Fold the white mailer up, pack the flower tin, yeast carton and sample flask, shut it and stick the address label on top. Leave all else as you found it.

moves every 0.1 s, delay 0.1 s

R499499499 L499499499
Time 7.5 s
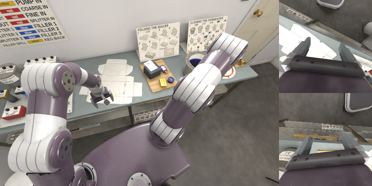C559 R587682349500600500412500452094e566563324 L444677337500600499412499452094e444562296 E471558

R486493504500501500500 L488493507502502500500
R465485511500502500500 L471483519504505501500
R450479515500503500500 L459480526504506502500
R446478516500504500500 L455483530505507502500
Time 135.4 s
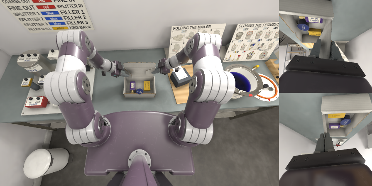C566 R524682372435576510505517402007e557581328 L480684369564575517494482598018e446578328 E500566

L500500500
hold
hold
R500499499500500500540
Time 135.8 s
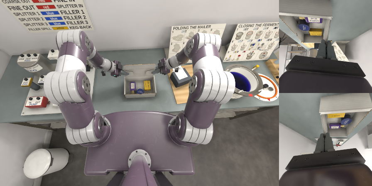C566 R524682372435575510505518402007e557581328 L480684368564575516495483599008e445578329 E500566

R500499499500500500540
R500499499500500500540
R500499499500500500540
R500499499500500500529
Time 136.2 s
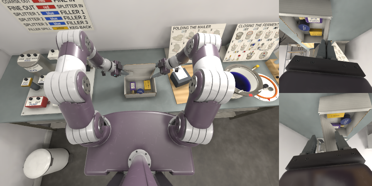C566 R524682372435575510505518402065e557581328 L479684369564575516495483598008e445578329 E500566

hold
hold
hold
R502500495
R504499487
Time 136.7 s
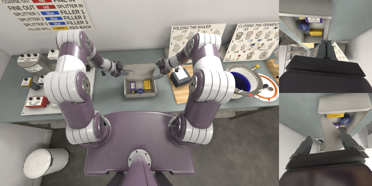C566 R524682372435575510505517402094e557581328 L480684369564575516495483598008e446578329 E500566

R513492484500501498500
R525480486500501494500
R532470492500501490500
R532464500501502488500
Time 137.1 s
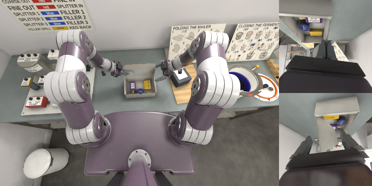C566 R530678366438578511505518402094e560575324 L480684369564575516495483598008e446578329 E500566

R521462512500502486486
R504463526500502484500
R492464534500502483476
R487463537501502483500
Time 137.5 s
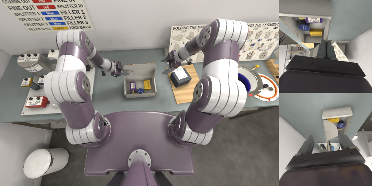C566 R539663372456589514505518402080e557561317 L479684369564575516495483598008e445578329 E500566

R479470528501503483500
R467483512501503484500
R457492502502503486500
R452497496502503486500
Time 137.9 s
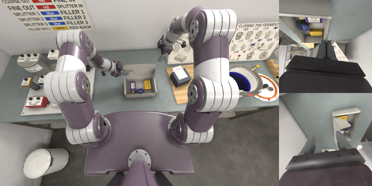C566 R529651383480597515505517402068e544556317 L480684369564575516495483598008e445578328 E500566

R452500490501502488500
R458503483501501492500
R471506477500501496500
R488510472
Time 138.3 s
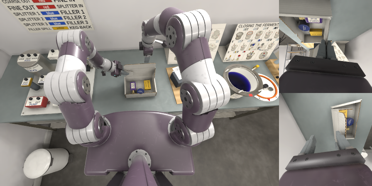C566 R509651379498598518505518402068e530556315 L480684369564575516495483598008e446578328 E500566

R500516473
R503524477
R502529484
R502529493
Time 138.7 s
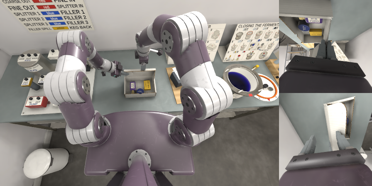C566 R505657369499598518505518402067e527555312 L480684369564575517495481598008e446578329 E500566

R502522498
R502511499
hold
hold
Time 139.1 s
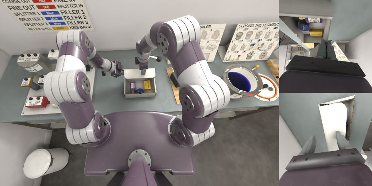C566 R505665367499599517505517402067e526559314 L480684369564575517495482598008e446578329 E500566

hold
L501499500500499500540
L501499500500499500540
L501499500500499500540
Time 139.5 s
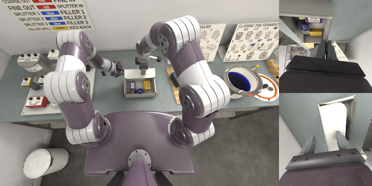C566 R505665367499599517505517402068e526559314 L480684369564575517495482598026e446578329 E500566

L501499499500500500540
L501499499500500500528
hold
hold
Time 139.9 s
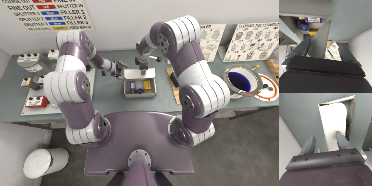C566 R505665367499599517505517402068e526559314 L480684369564575517495482598094e446578329 E500566

hold
L499499495
L497499487
L491494483500500502500
R502501500 L483485483499499504500
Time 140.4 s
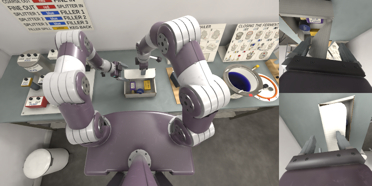C566 R505665367499599517505517402068e526559314 L479684366564575517494482598094e445577327 E500566

L475477486499499507500
L471473491499499509500
L476483491497499510490
L487504487493499510500
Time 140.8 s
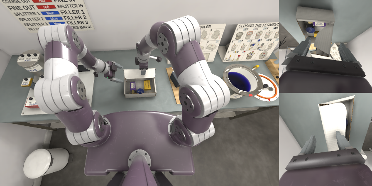C566 R505665367499599517505517402068e526559314 L469675361556581518494482598094e442566320 E500566

L498523484489499508485
L505535481487500507500
L506530484490500506500
L504514491495500503500
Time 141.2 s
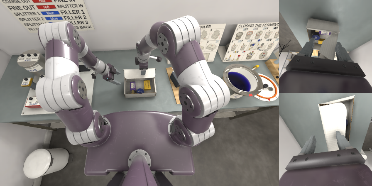C566 R505665367499599517505517402068e526559314 L466683355545589506495496600071e444568323 E500566

hold
hold
hold
hold
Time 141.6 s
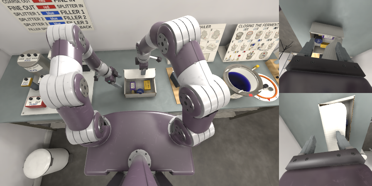C566 R505665367499599517505517402068e526559314 L467687352543590502495500600071e445570325 E500566

hold
L501499500
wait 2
L505514502
L508529504
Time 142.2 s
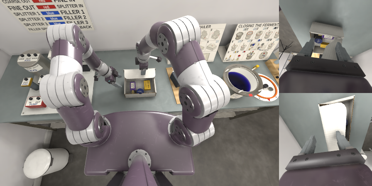C566 R505665367499599517505517402068e526559314 L467688353543590503495500600071e445570325 E500566

L508533504500501500500
L507530504
L505524502
L503515500501500501500
